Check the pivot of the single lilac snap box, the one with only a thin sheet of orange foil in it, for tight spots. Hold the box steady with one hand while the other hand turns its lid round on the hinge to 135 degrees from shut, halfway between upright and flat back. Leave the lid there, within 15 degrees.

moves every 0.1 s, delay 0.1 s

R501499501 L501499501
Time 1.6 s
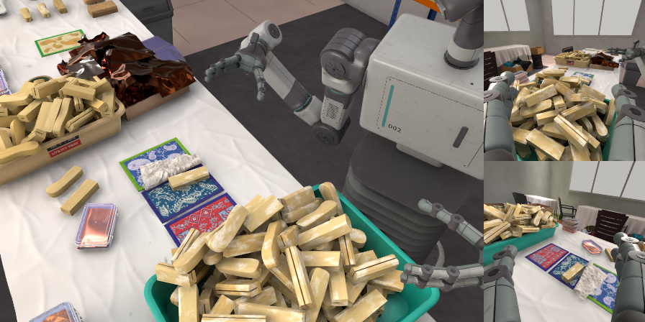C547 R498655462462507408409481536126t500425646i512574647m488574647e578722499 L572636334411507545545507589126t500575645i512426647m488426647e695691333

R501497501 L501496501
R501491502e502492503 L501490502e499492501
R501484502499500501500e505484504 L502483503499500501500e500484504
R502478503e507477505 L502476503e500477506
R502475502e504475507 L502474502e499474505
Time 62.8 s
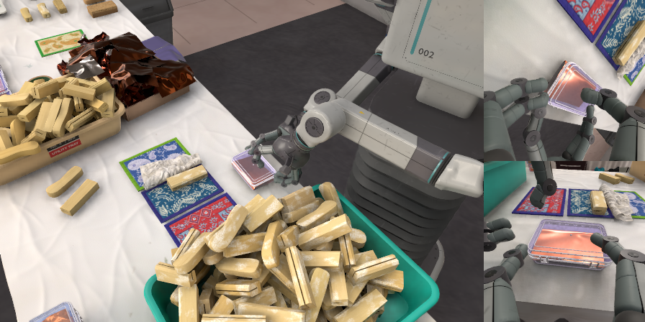C547 R519703440427541445437492577099t500441647i512543650m488571646e630649529 L519697423454588515419452533039t500529630i512472631m488472630e631646369

R500498504500496500500t500504500i500511499m500483503 L501501502500499500500
R499498506500494500500t500502500i500512499m500486503 L500501503500498500500
R499499507500493500500t500501501i500510499m500489503e491497514 L500502504500498500500
R500499507500492500500t500501501i500508499m500491503e491497513 L500503503500498500500
R500498506500493501500t500501501i500506499m500493502e490497514 L500504502
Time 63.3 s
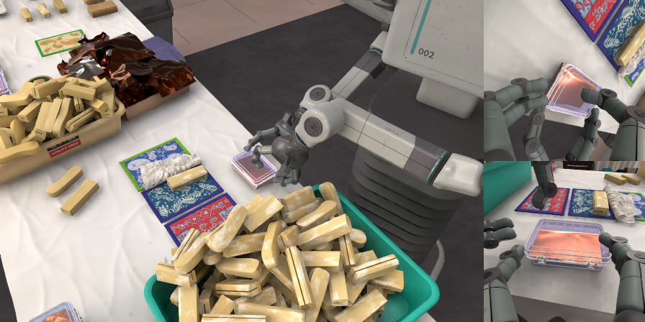C547 R518703442433541438430493571110t500435646i512557648m488568646e625648535 L519699425454588514418452531039t500529630i512472631m488472630e630647370

R500498504500495501500t500504501i500503500m500493502e490497513 L500505501
R501499502500497500500t500508501i500498500m500491501e494498508 L500505501
R501498501t500513502i500494501m500488502e498499503 L500505501
Rt500517502i500491501m500484503 L501506501
L501505501
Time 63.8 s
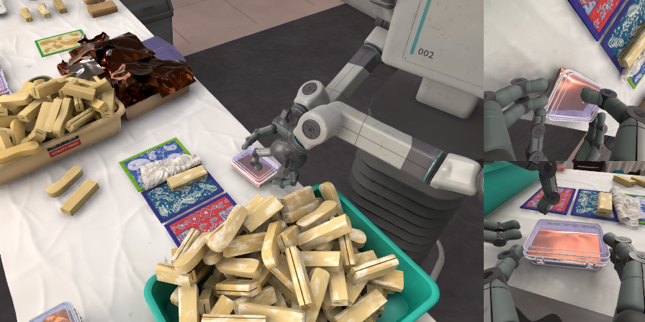C547 R518703444437541434425492566109t500437646i512557648m488567646e622648539 L518702425454588513418452530039t500529630i512472631m488472630e630648372

Ri500495500m500482503
Rt500512501m500482503
Rt500510501i500500499m500483503
Rt500507501i500503500m500484503
Rt500505501i500505500m500486503 L501499500
Rt500502500i500507499m500489502 L500499501
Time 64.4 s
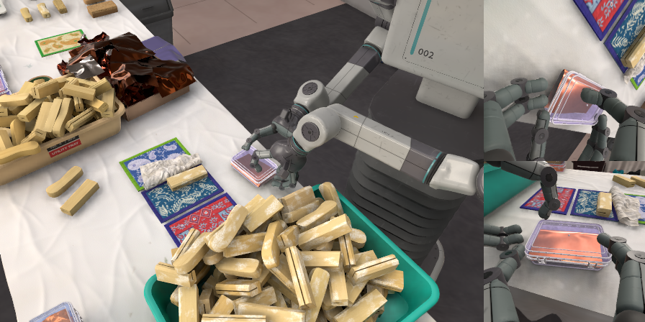C547 R518703443437541434425492566107t500438646i512554649m488569646e622648539 L518704425454588513418452530039t500529630i512472631m488472630e630649372

Rt500501500i500506499m500491502
L499499502500501501500
L497499503500502501500
Rt500505501m500492502 L497498504
Rt500506501i500499500m500491502 L497498504500501500500
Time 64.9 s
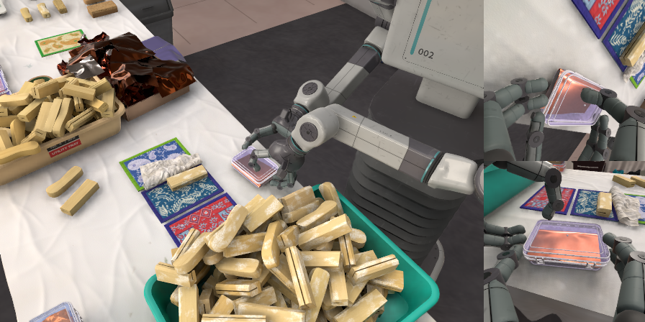C547 R518703443437541434425492566111t500435645i512559648m488567646e622648539 L517704427453587514419451532039t500529630i512472631m488472630e629648373

Rt500507502m500490502 L498499502
Rt500508502i500498501m500489503 L498498502
Rt500509502i500497501m500487503 L499497502
Rm500486503 L500496502m500501500
Rt500509501i500496500m500483503 L500496502
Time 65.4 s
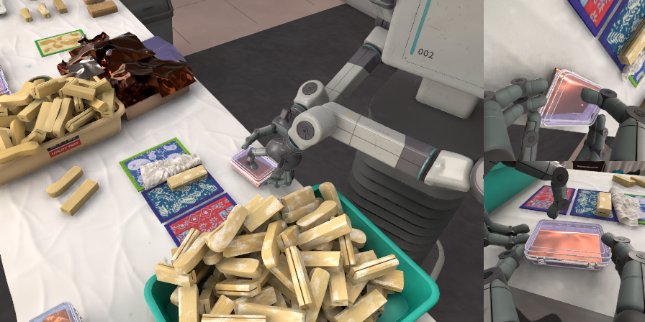C547 R518703444437541434426492566108t500438646i512557648m488569646e622648539 L516703428454587514419452532040t500529630i512472631m488471631e627648374

Rt500510501m500482503 L500497503m500502500
Lm500503500
Rt500507501m500484503 L500499502
Rt500505501i500501500m500485503 L499499502m500504499
Rt500503501i500503500 L500500502
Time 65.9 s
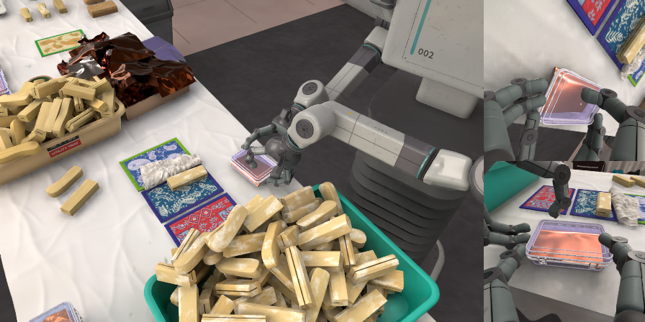C547 R518703444437541434426492566106t500439646i512554648m488570645e622647539 L515703428454587514419452532041t500529630i512472631m488470631e627647374

Rt500502500i500504499m500486503 Lm500505499
Rt500501500i500504499m500487503
Rt500501500 Lm500505499
Ri500502500
Rm500488503 Lm500506499
Rm500487503
Rt500503501i500499501m500485504 L502498499
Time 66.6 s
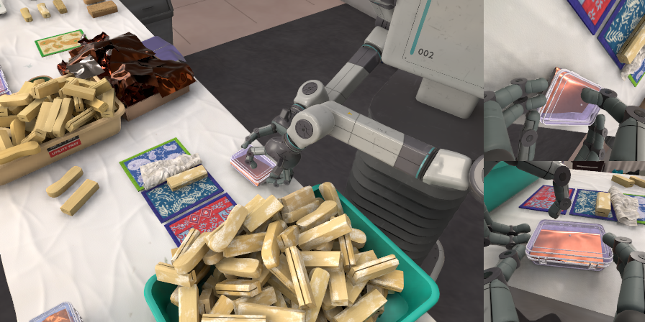C547 R517703444437541434426492566110t500438646i512559648m488570645e622647539 L515703428454587514419452532040t500529630i512472631m488471631e627647375

Rt500505501i500497501m500482504 L504498498m500506499
Rt500506501i500496500m500481504 L505498497
Rt500509501i500496500 L504497498
Ri500496500
Ri500499500m500484503 L501498500m500501499
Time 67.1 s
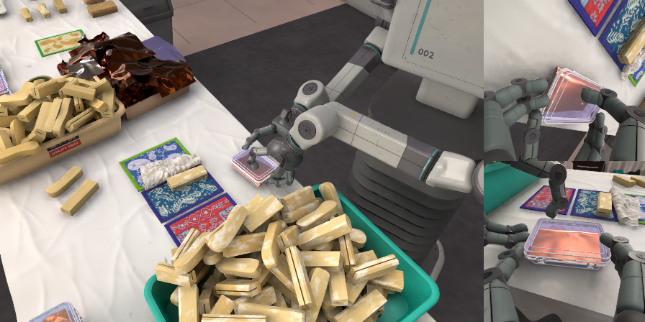C547 R518703443437541434425492566107t500437646i512555648m488568646e622648539 L516703427453587514419451532038t500529630i512472631m488475630e628648373

Rt500508501m500485503 L500499501
Rt500506501i500502500m500486503 L499499503m500499500
Rt500505501i500503500m500487503 L498498504
Rt500504501i500504500m500489503 L498498504
Rt500503501 L498498504m500501500
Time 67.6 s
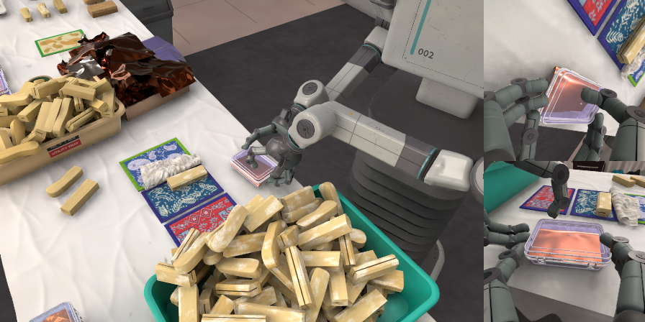C547 R518703444437541434426492566108t500437646i512557648m488569646e622648539 L515703428454587514419452532039t500529630i512472631m488472631e627647374

Lm500501500
Rt500504501i500499500m500484503
Rt500506501i500498500m500482503 Lm500502499
Rt500508501i500497500 Lm500503499
Ri500497500
Rt500507501i500498500m500484503 L500499502
Rt500506501i500499500 L500500502m500504500
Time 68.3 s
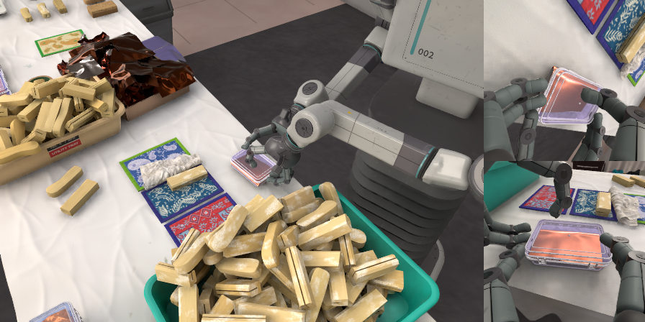C547 R518703444437541434426492566107t500439646i512555648m488569645e622647539 L515703429454587514419452532040t500529630i512472631m488471630e627647375

Rt500504501i500501500m500484503
Rt500503501i500502500m500485504 L501501501m500504500
R502496498t500502500m500486503 L501501502m500504500
R502495498i500503499m500487503 L500501502
R502494498 L500501502
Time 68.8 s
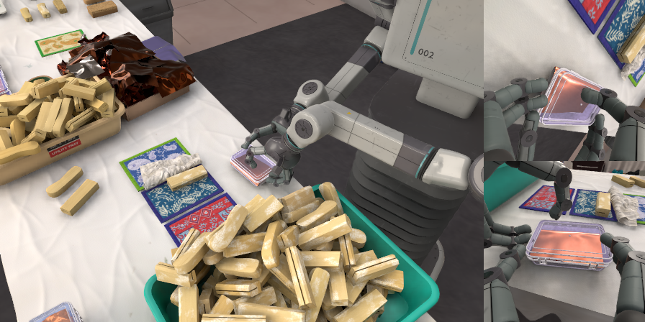C547 R517703444437541434426492566108t500438646i512557648m488570645e622647540 L515703429454588514419452532039t500529630i512472631m488472630e626647375

R502495498i500501500
R502495498i500501500
R502495498 Lm500502502
R501494498499500499500 L500500502
R501494498t500503501i500499500m500485504 Lm500501502
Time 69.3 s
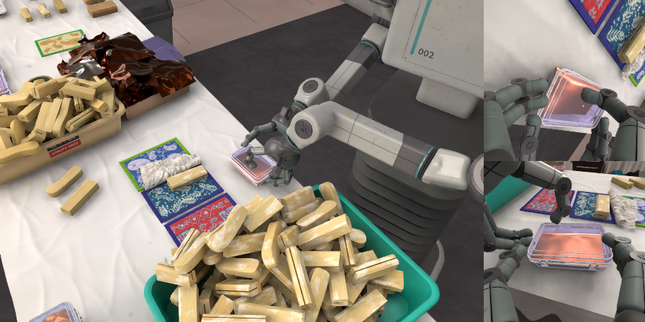C547 R517701444437541434426493567109t500439646i512558648m488570645e619646543 L515704429454588514419452532039t500529630i512472631m488473629e626647375

R501495498m500483504e498499502 Lm500501502
R502496498 Le501503505
Lm500500503
Rt500504500m500488502
R502499498
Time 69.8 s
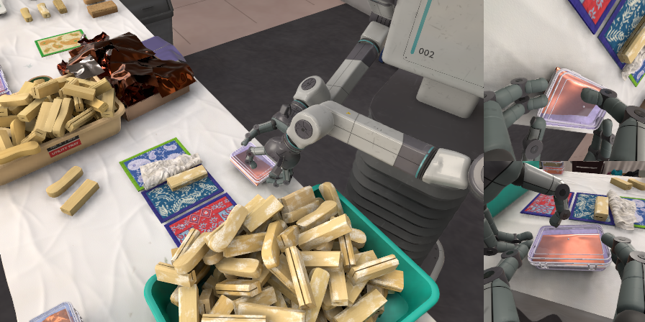C547 R517700444437541434426493567103t500443646i512558648m488569645e618646544 L515704429454588514419452533039t500529630i512472631m488472630e627648376

hold
Rt500501501m500489503 L500501503
Rt500499501i500501500 Lm500500503
Rt500495500i500504500m500493502
Rt500490499i500508499m500496502 L500501502
Rt500490499i500508499m500497502
Rt500492499i500506499
Rm500493502 Lm500499503
Rt500499499m500490503 Lm500498503
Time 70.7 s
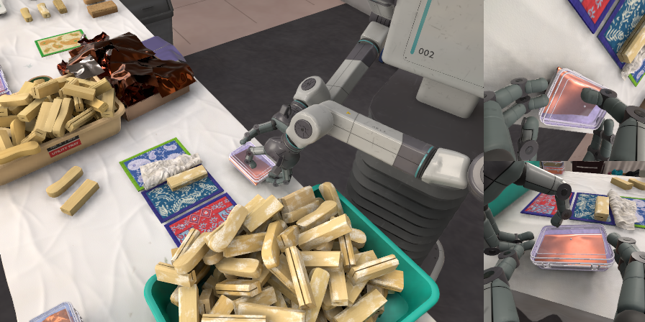C547 R517700444437541434426493567121t500432646i512566647m488574644e618646544 L515704429454588514419452532039t500529630i512472631m488474631e627648376

Rm500489504 Lm500497502
Rm500487504
Rm500486504
Rm500485504 Lm500496502
Rm500484504 L502501500
R503500498m500483504 Lm500496502
R503501497m500483504 Lm500496502
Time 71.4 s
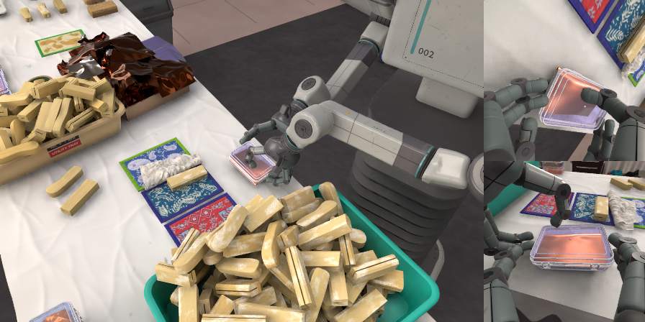C547 R517700444437541434426493567120t500432645i512567647m488572645e618646544 L515703429454587514419452532039t500529630i512472631m488473631e627648376

R503503497m500482504 Lm500496502
R503506497500499500500m500481504 Lm500496502
R504507497m500480504 Lm500496502
R504506497
R503504497t500504500i500495500m500493502
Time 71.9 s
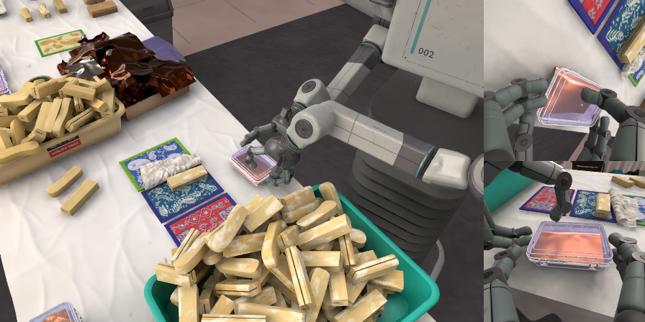C547 R518703444437541434426492567119t500432645i512567647m488570645e621647541 L515703428454588514419452532040t500529630i512472631m488470630e627648375

R502503498500499500500m500497501
R502502498t500504500m500498501
Rt500503500i500496500 Lm500499503
Ri500496500
Ri500496500
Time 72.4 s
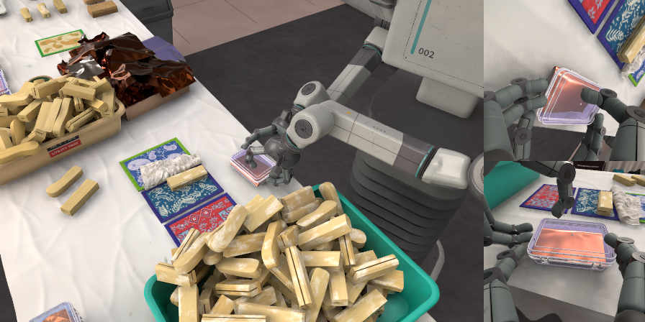C547 R518704443437541434425492566112t500438645i512559647m488575644e621648540 L515703429454588514419452532040t500529630i512472631m488472630e627648376

Rt500501500i500495500
R501499499t500501500i500495500 Lm500498503
Rt500502500i500495500
Ri500495500
Ri500495500
Rt500501500i500495500 Lm500497503
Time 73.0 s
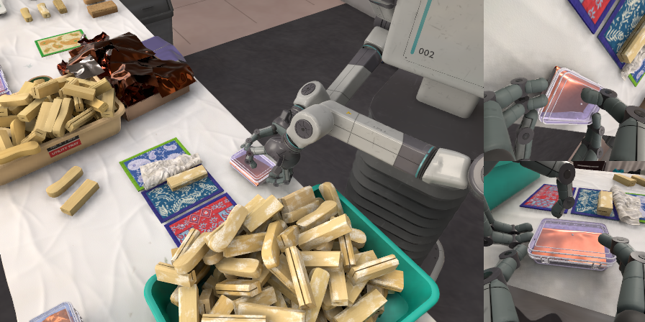C547 R518704443437541434425492566106t500440645i512552647m488575644e621648540 L515703429454588514419452532040t500529630i512472631m488472630e627648376

Rt500496500i500495500 L501502501
Ri500495500
Ri500495500 L501503501
Ri500495500
Ri500495500
